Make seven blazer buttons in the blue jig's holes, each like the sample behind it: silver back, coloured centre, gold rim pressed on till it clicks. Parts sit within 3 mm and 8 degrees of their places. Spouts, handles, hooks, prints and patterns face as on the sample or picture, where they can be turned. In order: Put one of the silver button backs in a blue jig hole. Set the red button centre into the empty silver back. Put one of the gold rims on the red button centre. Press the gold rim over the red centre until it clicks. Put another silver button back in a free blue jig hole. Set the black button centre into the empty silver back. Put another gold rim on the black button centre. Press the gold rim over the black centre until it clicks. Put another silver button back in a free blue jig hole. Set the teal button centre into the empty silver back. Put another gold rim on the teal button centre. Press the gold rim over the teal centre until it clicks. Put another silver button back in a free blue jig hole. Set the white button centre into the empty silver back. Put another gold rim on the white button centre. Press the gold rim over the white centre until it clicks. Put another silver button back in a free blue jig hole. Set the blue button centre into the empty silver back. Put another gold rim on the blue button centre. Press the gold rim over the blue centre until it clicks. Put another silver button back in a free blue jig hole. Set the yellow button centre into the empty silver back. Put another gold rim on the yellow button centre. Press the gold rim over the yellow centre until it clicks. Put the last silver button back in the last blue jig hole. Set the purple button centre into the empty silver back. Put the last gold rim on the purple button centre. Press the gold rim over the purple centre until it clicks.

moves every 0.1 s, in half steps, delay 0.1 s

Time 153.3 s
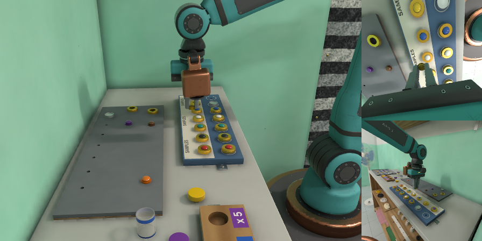C524 R509586467500600499600500504015

R573502633
R570506625502500500500
R562508610
R551512586
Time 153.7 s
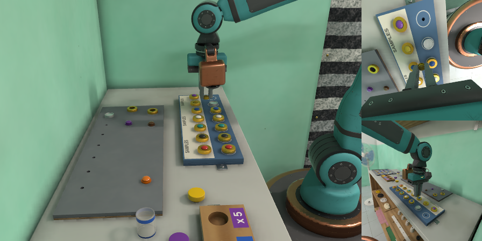C524 R520586488500600499600500504015

R536512561
R521508537
hold
hold
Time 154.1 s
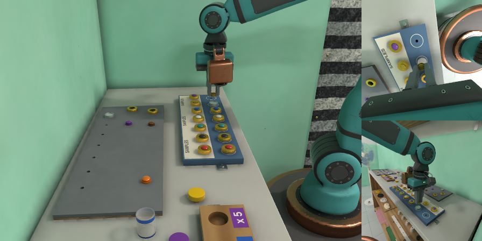C524 R526588498500600500600500504015

hold
R502500500
hold
hold
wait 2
